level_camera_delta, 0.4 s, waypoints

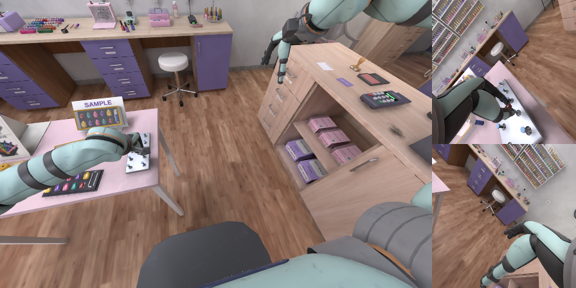R 163 205 396, 0 100 0, -23 0 97, 81, tips 13 -10 103, 18 89 104, 3 90 105. L -263 468 288, 0 100 -1, 24 -1 -97, 2, tips 12 -29 104, 13 -49 105, 6 -37 58. Base. Camera 528, 3 82 57, 100 -4 0

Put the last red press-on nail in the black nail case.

R500500500 L425485474499547500498t500494498i501505499m500500500 B500500500
